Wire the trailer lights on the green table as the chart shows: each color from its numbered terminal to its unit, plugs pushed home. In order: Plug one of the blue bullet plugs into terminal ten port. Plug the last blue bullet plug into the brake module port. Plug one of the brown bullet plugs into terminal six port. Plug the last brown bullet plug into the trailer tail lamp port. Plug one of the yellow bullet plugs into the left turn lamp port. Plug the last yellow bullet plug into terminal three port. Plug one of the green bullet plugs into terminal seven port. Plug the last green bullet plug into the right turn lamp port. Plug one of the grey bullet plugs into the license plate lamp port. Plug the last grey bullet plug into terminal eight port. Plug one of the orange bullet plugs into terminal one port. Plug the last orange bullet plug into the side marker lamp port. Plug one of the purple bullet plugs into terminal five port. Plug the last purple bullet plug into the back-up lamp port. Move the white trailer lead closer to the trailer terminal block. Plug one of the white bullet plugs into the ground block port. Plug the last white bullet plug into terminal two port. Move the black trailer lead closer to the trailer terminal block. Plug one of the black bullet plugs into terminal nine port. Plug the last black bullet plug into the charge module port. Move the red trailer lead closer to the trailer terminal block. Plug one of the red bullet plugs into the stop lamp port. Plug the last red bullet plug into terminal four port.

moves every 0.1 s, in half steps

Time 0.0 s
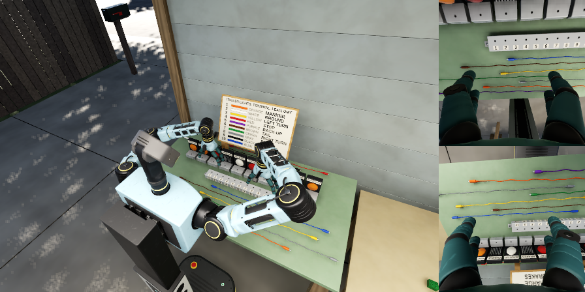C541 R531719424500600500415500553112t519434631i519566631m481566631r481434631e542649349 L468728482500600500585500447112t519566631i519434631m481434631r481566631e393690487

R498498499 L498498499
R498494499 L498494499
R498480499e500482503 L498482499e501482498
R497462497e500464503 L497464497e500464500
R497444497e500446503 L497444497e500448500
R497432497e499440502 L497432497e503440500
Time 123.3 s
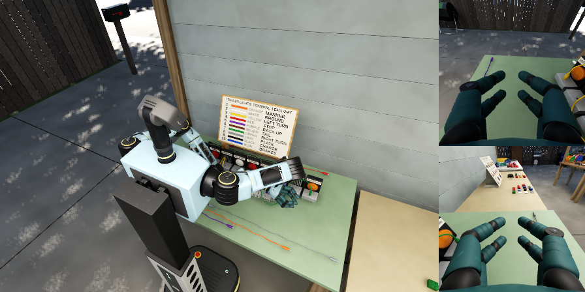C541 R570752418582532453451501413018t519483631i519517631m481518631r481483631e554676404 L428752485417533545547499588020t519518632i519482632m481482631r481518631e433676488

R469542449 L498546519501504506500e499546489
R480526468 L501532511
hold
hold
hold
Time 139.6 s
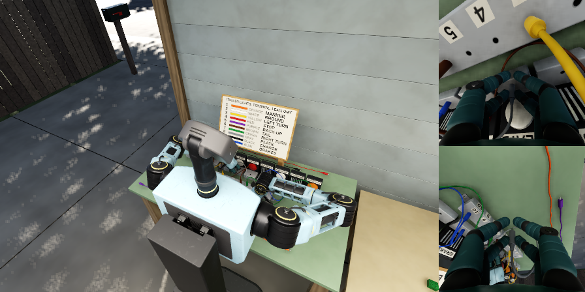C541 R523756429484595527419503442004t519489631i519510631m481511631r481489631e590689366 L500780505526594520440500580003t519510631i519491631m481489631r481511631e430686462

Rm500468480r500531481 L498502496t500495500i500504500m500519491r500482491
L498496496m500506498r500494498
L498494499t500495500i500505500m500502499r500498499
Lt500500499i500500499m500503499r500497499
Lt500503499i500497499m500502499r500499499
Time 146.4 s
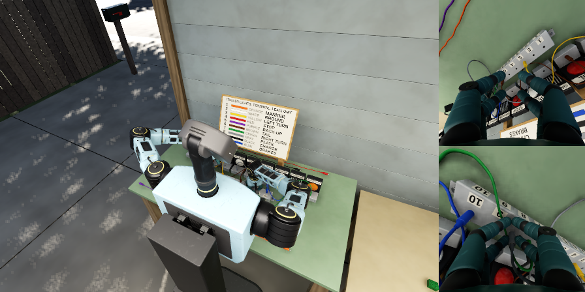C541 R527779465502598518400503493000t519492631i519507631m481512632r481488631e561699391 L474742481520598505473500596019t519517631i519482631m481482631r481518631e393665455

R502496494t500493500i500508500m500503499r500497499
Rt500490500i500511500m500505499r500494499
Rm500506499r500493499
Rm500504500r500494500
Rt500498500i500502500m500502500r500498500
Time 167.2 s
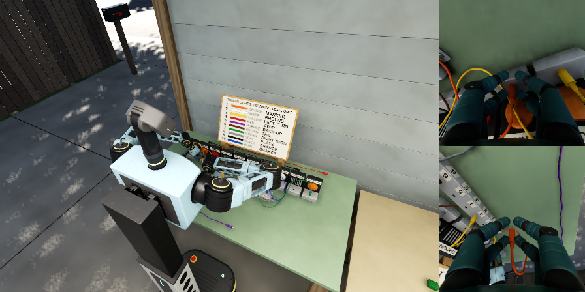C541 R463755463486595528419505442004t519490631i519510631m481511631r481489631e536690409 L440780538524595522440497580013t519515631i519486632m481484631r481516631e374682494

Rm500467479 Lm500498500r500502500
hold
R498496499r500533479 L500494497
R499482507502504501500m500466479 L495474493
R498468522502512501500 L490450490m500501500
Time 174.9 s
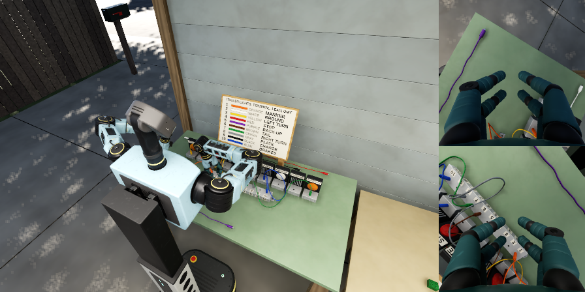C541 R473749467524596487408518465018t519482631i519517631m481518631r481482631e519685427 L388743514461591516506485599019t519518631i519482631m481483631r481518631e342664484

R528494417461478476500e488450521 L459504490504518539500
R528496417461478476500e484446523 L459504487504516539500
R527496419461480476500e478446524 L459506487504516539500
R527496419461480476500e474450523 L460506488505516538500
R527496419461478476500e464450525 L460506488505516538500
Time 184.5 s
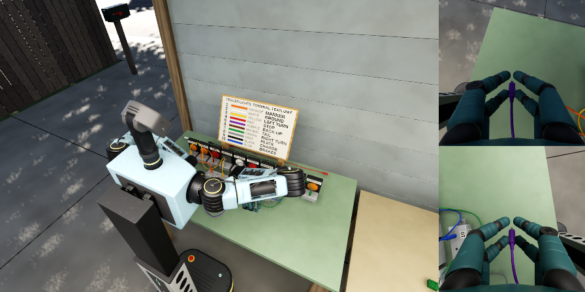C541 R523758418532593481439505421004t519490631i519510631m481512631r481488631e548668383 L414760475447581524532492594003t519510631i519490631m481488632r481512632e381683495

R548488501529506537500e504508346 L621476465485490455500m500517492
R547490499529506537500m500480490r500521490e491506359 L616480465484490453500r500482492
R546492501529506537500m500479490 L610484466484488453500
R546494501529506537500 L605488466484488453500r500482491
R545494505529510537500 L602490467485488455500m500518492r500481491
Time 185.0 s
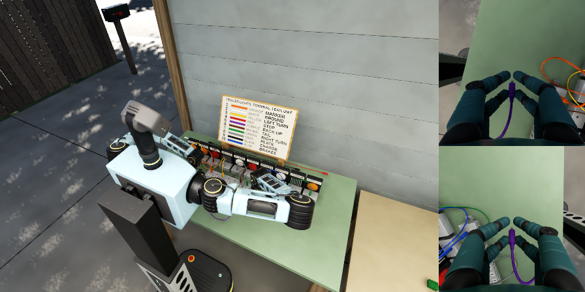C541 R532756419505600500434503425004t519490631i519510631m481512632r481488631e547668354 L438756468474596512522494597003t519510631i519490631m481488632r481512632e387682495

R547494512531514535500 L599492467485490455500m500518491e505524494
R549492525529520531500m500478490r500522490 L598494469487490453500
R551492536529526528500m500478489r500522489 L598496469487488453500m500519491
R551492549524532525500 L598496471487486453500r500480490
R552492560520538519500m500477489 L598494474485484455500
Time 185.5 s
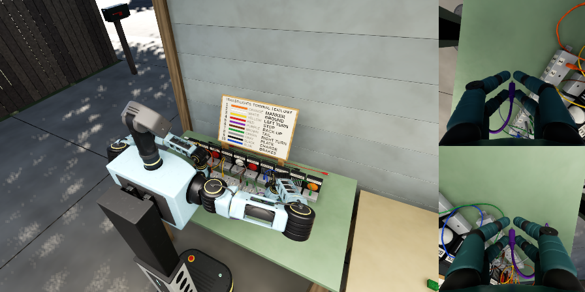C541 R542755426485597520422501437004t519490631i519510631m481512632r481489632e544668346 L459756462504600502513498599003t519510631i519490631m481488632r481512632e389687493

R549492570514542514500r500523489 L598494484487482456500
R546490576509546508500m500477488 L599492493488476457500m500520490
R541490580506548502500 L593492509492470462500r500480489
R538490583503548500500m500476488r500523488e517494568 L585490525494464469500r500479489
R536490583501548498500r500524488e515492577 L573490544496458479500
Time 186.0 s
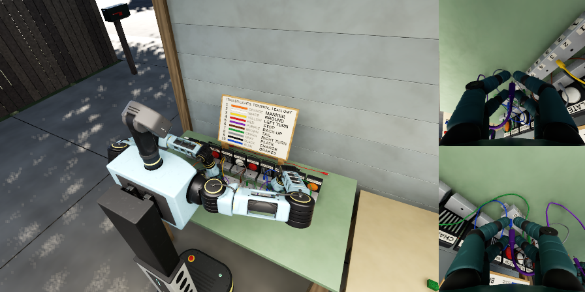C541 R552754442488595530406500465004t519490631i519510631m481512632r481489632e547668356 L479754462528596499494503600003t519510631i519490631m481488632r481511631e392692491

R536492586501550498500 L560488556499454489500
R535494587501550498500m500476487 L552490566501452493500m500521489
R536500589501550498500r500524487 L549494570501452496500r500478489
R535514587500546497500m500475487 L546512571501456498500
R534540582500540497500r500525487 L541542567501462498500
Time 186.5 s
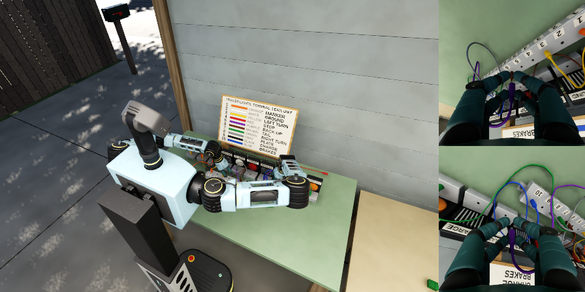C541 R561754460499595532400499499004t519490631i519510631m481511632r481489632e549668373 L490754476530595508462504593003t519510631i519490631m481489632r481511631e398692489

R527568568500530497500 L533572555501472498500m500522489r500478488
R519590546501518498500m500475486 L523592539
R509592528r500525486 L512592523m500522488r500477488e524530473
R502582510m500474486 L502580510
R499560502r500526486 L497558503m500523488
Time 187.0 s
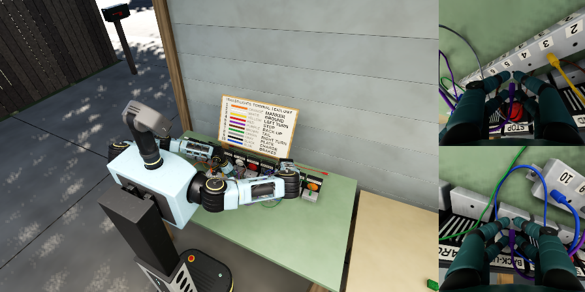C541 R565771469502595532400499509004t519490631i519510631m481511632r481489632e546676388 L495771483530595511454504589003t519510631i519490631m481489631r481511631e404698483

R494538498 L496538499
R494518498 L496520499
Rm500473485 Lr500476487
Rr500526485
Rr500527485 Lm500524487
hold
Lr500475487
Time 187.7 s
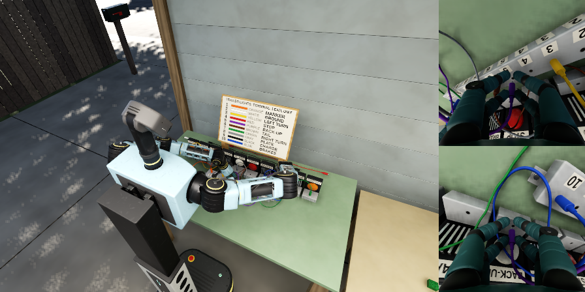C541 R565775468503595532400500509004t519490631i519510631m481511632r481489632e545679390 L495775483530595511454504589003t519510631i519490631m481489631r481511631e405700482

Rm500472484
Rr500527484 Lm500525487
R494498501 L497500500r500475486
R493496502r500528484 L494500501
Lm500525486r500474486
Rm500471483
R496496499 Lm500526486
hold
Rr500528483
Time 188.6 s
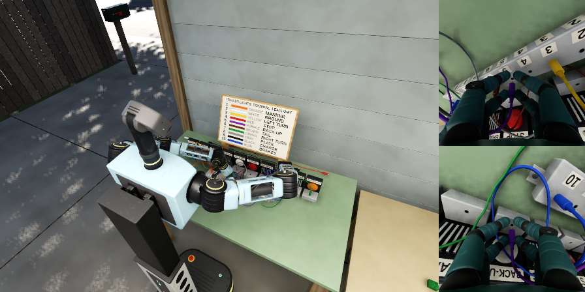C541 R564775469503595532400500509004t519490631i519510631m481511632r481489631e545679390 L494775483530595511454504589003t519510631i519490631m481489631r481511631e404700482

Rr500529483 Lr500473485
R497500497m500471482
R497502497m500470482 Lm500527485
R497504497
R497504497
R496506499r500530482 Lr500472485
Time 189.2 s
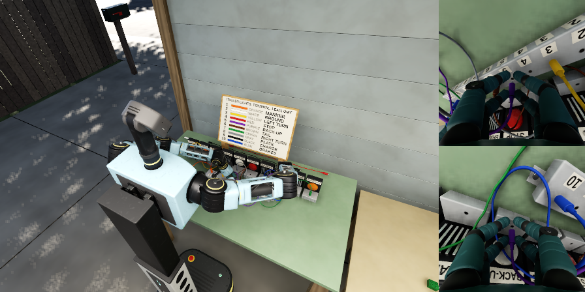C541 R564776468503595532400500509004t519490631i519510631m481511631r481489631e545680390 L494775483530595511454504589003t519510631i519490631m481489631r481511631e404700482

R496508499
R496510499 Lm500528484r500472484
R497512497m500469481
hold
R497506497
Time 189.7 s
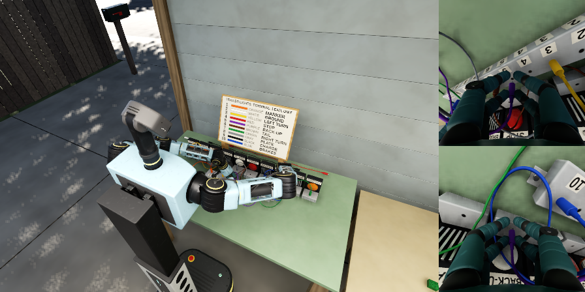C541 R564777468503595532400500509004t519490631i519510631m481511631r481489631e545681391 L494775483530595511454504589003t519510631i519490631m481489631r481511631e404700482

R498504499r500530481 Lr500471484
Rr500531481 Lm500529484
Lr500471483
Rm500468480
Lm500529483
R497506497
R497508497 Lm500530483r500470483
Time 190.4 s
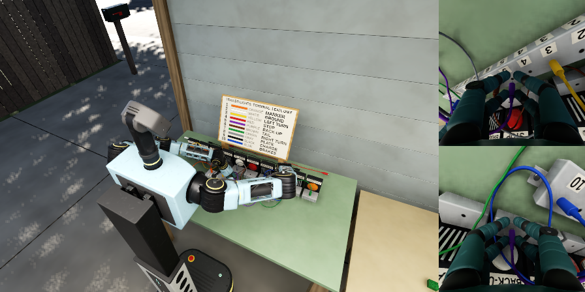C541 R564778469503594533400500509004t519490631i519510631m481511631r481489631e544681391 L494775483530595511454504589003t519510631i519490631m481489631r481511631e405700482

R497510497
R497512497r500532481 Lr500470482
R497514497m500467479r500532480
R497516497 Lm500530482
Lm500531482
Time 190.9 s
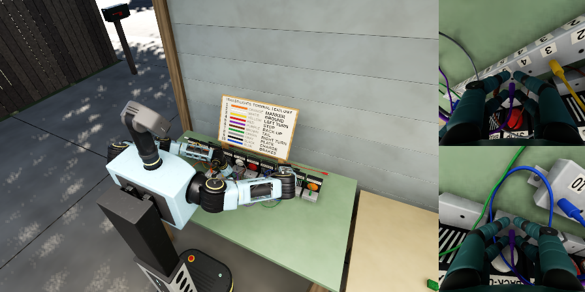C541 R564778469503594533400500509004t519490631i519510631m481511631r481489631e544682391 L494775483530595511454504589003t519510631i519490631m481489631r481511631e405700482

R497516497
Lr500469482
Rm500467479
Lr500469481
Rr500533480
Rm500466479r500533479 Lm500531481
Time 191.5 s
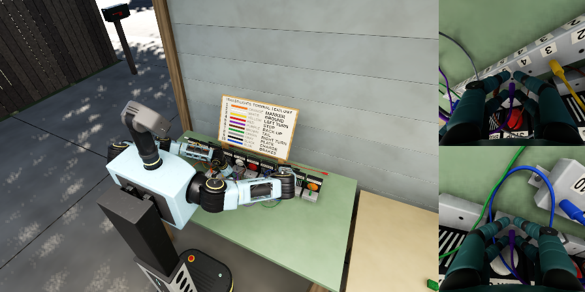C541 R564779469503594533400500509004t519490631i519510631m481511631r481489631e544682391 L494775483530595511454504589003t519510631i519490631m481489631r481511631e405700482

Lm500532481
Rm500466478 L500500500r500468481
L500504500
Rr500534479 L500506500r500468480
L500506500
Rr500534478 L500508500
L498510499m500533480
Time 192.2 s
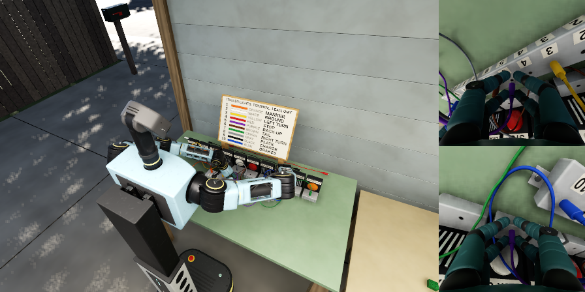C541 R564779469503594533400500509004t519490631i519510631m481511631r481489631e544682391 L494776483530595511454504589003t519510631i519490631m481489631r481511631e405700481

Rm500465478 L498512499
L498512499r500467479
hold
Rr500535478 L499508502
hold
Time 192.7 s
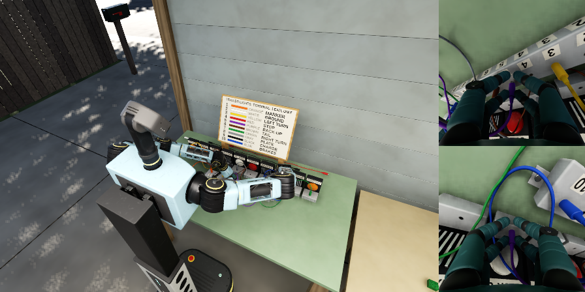C541 R564779469503594533400500509004t519490631i519510631m481511631r481489631e544682391 L494777483531594512454504589003t519510631i519490631m481489631r481511631e405701481

hold
Rm500465477r500535477 Lm500533479
Lm500534479
L497506500497498503500r500466478
L497506500497498507500
L498508499494500513500
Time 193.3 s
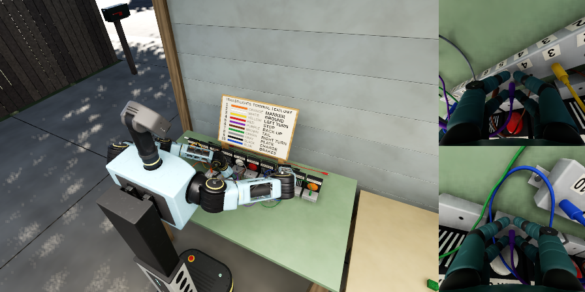C541 R564779469503594533400500509004t519490631i519510631m481511631r481489631e544682391 L494777483530595511453504588003t519510631i519490631m481489631r481511631e406701481

L498510499493500515500
L498512499493500515500
L496514499494500511500m500534478
L496516499r500466478
L496516499m500535478
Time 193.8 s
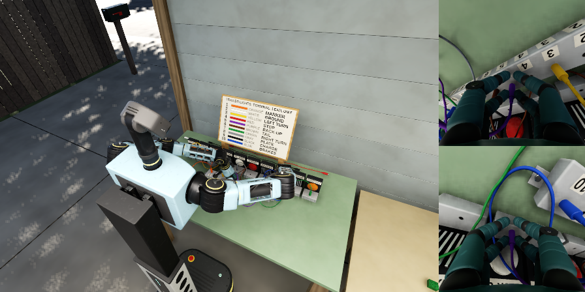C541 R564779469503594533400500509004t519490631i519510631m481511631r481489631e544682392 L494778483523597508453504588003t519510631i519490631m481489631r481511631e409700479

L497514500
L497510500
hold
Lr500465478
Lr500465477
hold
Rt500502500i500498500m500469481r500532481 Lt500498500i500501500m500531481r500469481
R497504497t500506500i500495500m500490496r500510496 L497506500t500494500i500505500m500510496r500490496
R497496497i500495500m500497499r500503499 L496498499m500503499r500497499
R497494497t500501499i500497499m500496498r500505498e501490506 L497496500t500498499i500503500m500502499r500498499
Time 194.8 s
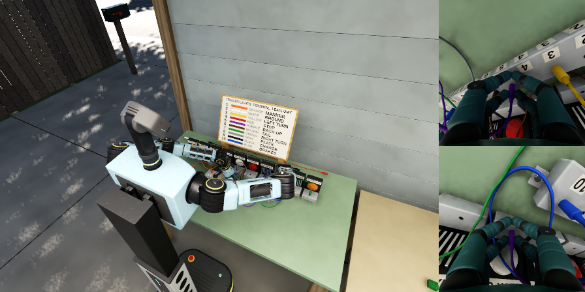C541 R564779469503594533400500509000t519494632i519507632m481512631r481488632e544682391 L494779483523597507453504588000t519506632i519492632m481488632r481512631e409701479

R497494497497500500500t500502497i500494496m500491496r500510496 L497494500t500498498i500504498m500507498r500493498
Rt500501498i500496497m500492497r500508497 Lt500499498i500502498m500506498r500494498
Rt500496499i500503499m500498498r500502498 Lt500504500i500497499m500502499r500499499
Rt500491501i500510501m500504500r500497500 Lt500510500i500491500m500497499r500504499
R497496497t500490501i500511501m500505500r500495500 Lt500511500i500490500m500496499r500505499
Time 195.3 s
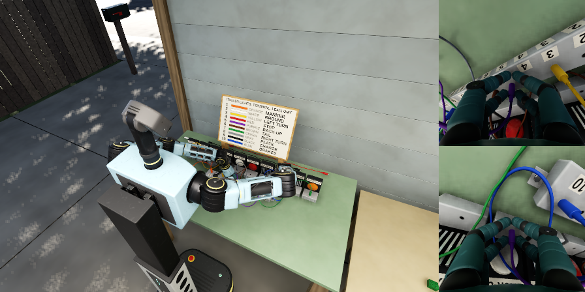C541 R564779469503595532400500509003t519490630i519509630m481513631r481486631e544681392 L494778483522597507453504588003t519510631i519490631m481486632r481513631e409700479

Rm500505500r500495500 Lt500508500m500496499r500505499
Rm500503500 Lr500503500
Rr500499500
hold
R497486495 L493484497
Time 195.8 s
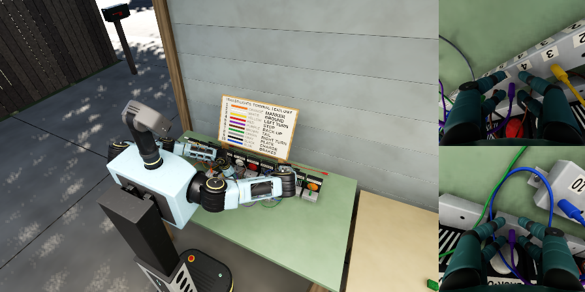C541 R564779469503595532400500509019t519482631i519517631m481518631r481482631e544681392 L494778483522597507453504588019t519518631i519482631m481482631r481518631e409700479

R496466492 L488456493
R497438485 L480420489
R495416481 L474392487
R493402477 L470372483502504501500
R493396474 L465364479500510503500
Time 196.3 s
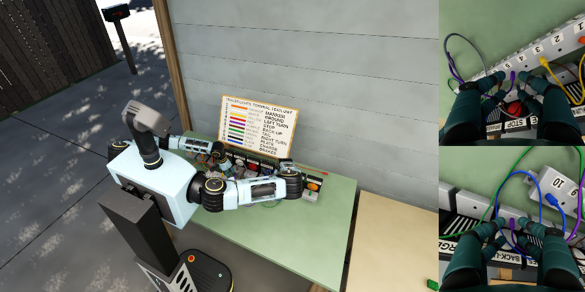C541 R564765465504595532400500510019t519482631i519517631m481518631r481482631e547673385 L490760481522597508454504589019t519518631i519482631m481482631r481518631e404695485

R488400464497494500500 L455374479502520504500
R479408452494488501500 L444390483502532507500
R467424439493478499500 L425406493504538508500
R457438429490472500500 L406416511502538510500e427448536
R452450422489466501500 L391422530501534511500
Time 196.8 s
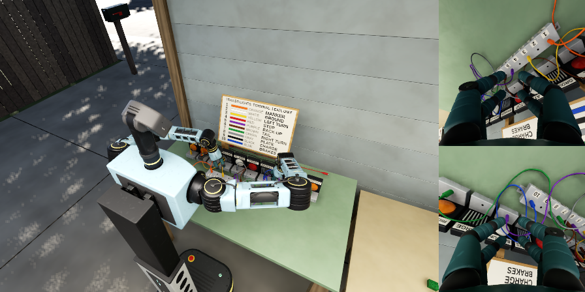C541 R559748454501596529400502498019t519482631i519517631m481518631r481482631e549666370 L477738480520598506474500597019t519518631i519482631m481482631r481518631e393685493

R451456421487464500500 L383424539501530511500
R456456421487464500500 L381426545500526510500
R465450423488464498500 L381428545500526510500
R474442425488464498500 L381430548500524510500
R481434425487464497500 L381430548500524510500
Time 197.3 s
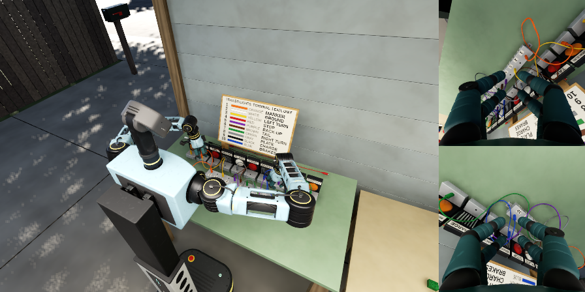C541 R551738439496598521404502473019t519482631i519517631m481518631r481482631e547665354 L453724489515599503492498600019t519518631i519482631m481482631r481518631e371676497

R487426427487464497500 L380430549498524512500
R491422428485464496500 L380430549500524510500
R497418431487464494500 L380430549500524510500
R501414432487464494500 L380432549500522510500
R503414433488466496500 L380430549500522510500
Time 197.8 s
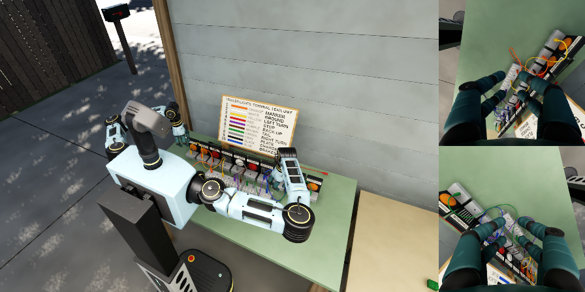C541 R550722424496599512413503450019t519482631i519517631m481518631r481482631e543666342 L429709499510600501509498600019t519518631i519482631m481482631r481518631e351669492

R503414433488466496500 L380430549501522511500
R505414434489466494500 L380430549501524511500
R503412436489466494500e485512477 L380430549500524510500
R504416438489468494500 L385432546500522510500e451476462
R503420443488470496500 L392438544500520510500
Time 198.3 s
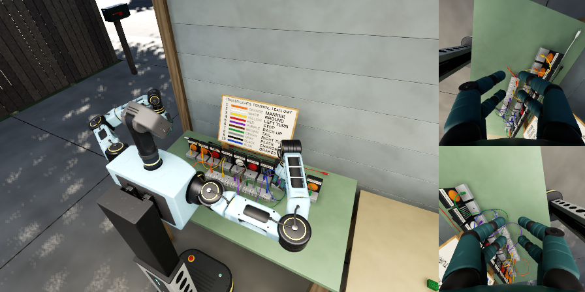C541 R551704411499600505427503431019t519482631i519518631m481518631r481482631e539668335 L406695510504600500525499597019t519518631i519482631m481482631r481518631e337664484

R502434450490474497500 L409446536501518508500
R502448460491478498500 L428458529499514507500
R501464473494486498500 L451470519
R500480484496492499500 L474484510500506503500
hold
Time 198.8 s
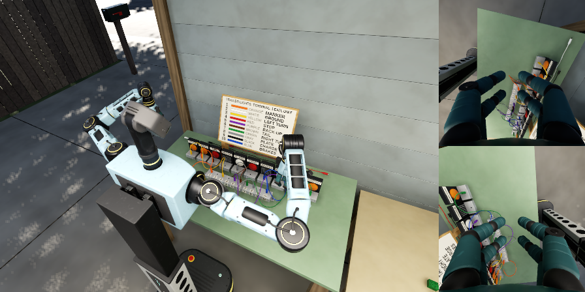C541 R552696405500600501436501423019t519482631i519518631m481518631r481482631e538668334 L394689515501600500532500595019t519518631i519482631m481482631r481518631e332662480

L496498499
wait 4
R500500497
L500500497
hold
R500500497 L500500497
hold
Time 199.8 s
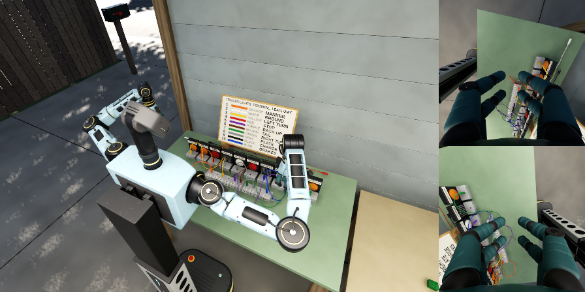C541 R552696404500600500436500423019t519482631i519518631m481518631r481482631e538667334 L394689515500600500533500594019t519518631i519482631m481482631r481518631e332662480

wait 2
Lt500503501i500497501m500497501r500503501
Lt500516504i500485504m500485504r500516504
Lt500533504i500467504m500467504r500533504
Lt500539500i500458500m500458500r500542500
Lt500534496i500464497m500464497r500536497
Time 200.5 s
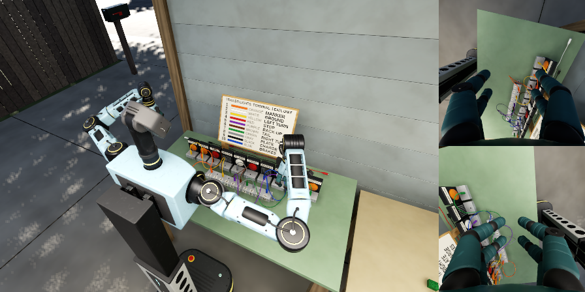C541 R552696404500600500436500423019t519482631i519518631m481518631r481482631e538667334 L394689515500600500533500594086t519552635i519450635m481450635r481550635e332662480

hold
hold
hold
Li500498499
R498502499e500508503 L498502499
R498510499e502516504 L498510499e502512501
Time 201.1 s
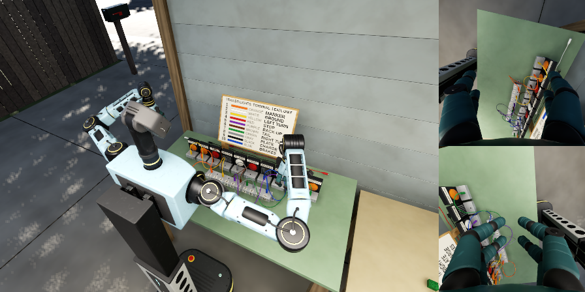C541 R552696404500600500436500423019t519482631i519518631m481518631r481482631e538668334 L394689515500600500533500594112t519566631i519434631m481434632r481566632e332662480

R498524499e502528504 L498524499e502524501
R498538499e502540501 L498538499e502538501
R498552499e500550500 L498552499e502550501
R498562499e498556499 L500564497e500558500
R498564499e498556499 L500564497e498558499
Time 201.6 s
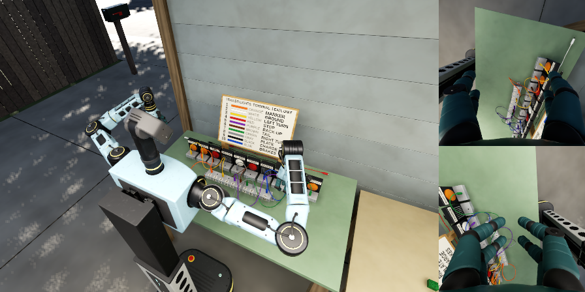C541 R552704405500600500436500423019t519482631i519518631m481518631r481482631e538676334 L394697515500600500533500594112t519566631i519434631m481434632r481566632e332670480

R498558499e498552499 L498558496e498554499
R500546497e500546500 L497546497e500546500
R500542497e500542500 L497542497e502542501
R500540497e500540500 L498540499e502540501
R498540499e502538501 L498540499e502538501
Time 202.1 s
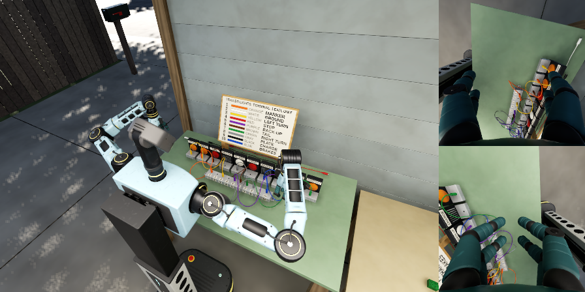C541 R552715404500600500436500423019t519482631i519518631m481518631r481482631e538686334 L394707515500600500533500594112t519566631i519434631m481434632r481566632e331679480

R498538499e502540501 L498538499e503540503
R497542497e502544501 L498544499e502544501
R497546497e502548501 L498546499e503548503
R498550499e502552501 L498552499e502552501
R498554499e502554501 L498554499e502556501
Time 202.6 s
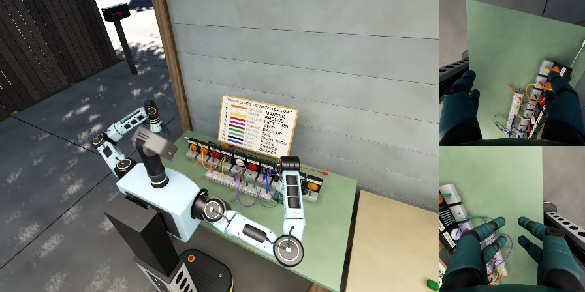C541 R552724404500600500436500423019t519482631i519518631m481518631r481482631e538695334 L394717515500600500533500594112t519566631i519434631m481434632r481566632e331689480

R498558499e502558501 L500558497e502558501
R498558499e502560501 L500558497e502560501
R498560499e500560500 L498558499e502560501
R500558497e500558500 L498556499e502558501
R500554497e502556501 L497554497e502556501
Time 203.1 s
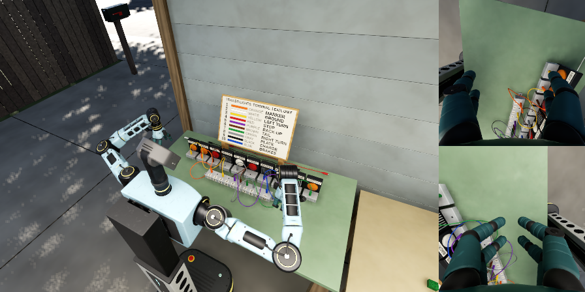C541 R552736405500600500436500423019t519482631i519518631m481518631r481482631e538707334 L394729515500600500533500594112t519566631i519434631m481434632r481566632e331701480

R498546499e502556504 L497546497e503556503
R498532499e503546505 L497534497e505546504
R498518499 L498520499
hold
hold
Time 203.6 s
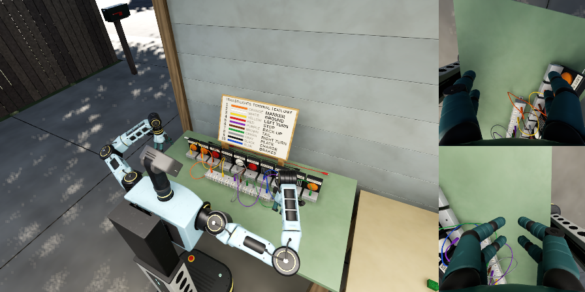C541 R552743405500600500436500423019t519482631i519518631m481518631r481482631e538715334 L394735515500600500533500594112t519566631i519434631m481434632r481566632e332709480

hold
hold
B506503500
B517509500
L500502503 B531517501
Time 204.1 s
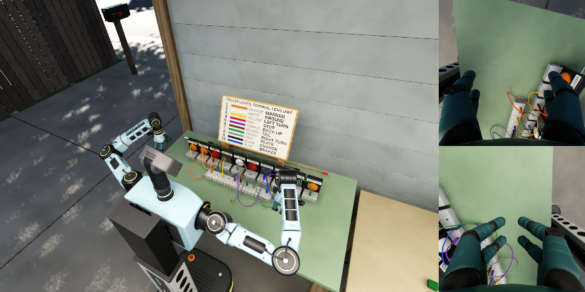C541 R552743406500600501436501423019t519482631i519518631m481518631r481482631e539715337 L394735516500600501533499594112t519566631i519434631m481434632r481566632e332709483

B542523501
B550527501
B553529501
B551528501
B544524501
